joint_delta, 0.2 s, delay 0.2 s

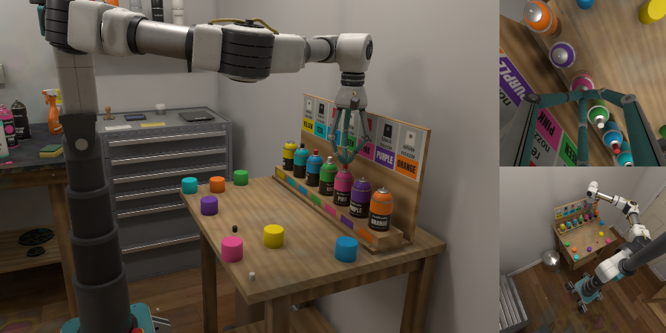R joints 80 44 -82 80 82 -90 -85, 667 -325 1025, 0 0 -100, -50 86 0, 1, tips 0 -6 198, 5 3 199, -8 5 199. Torso joints 483. Base. Camera 28 -1172 1364, 36 87 -33, 92 -38 1

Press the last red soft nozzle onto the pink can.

R488493497484494513492507t500514494i482489491m517490492 B500500500
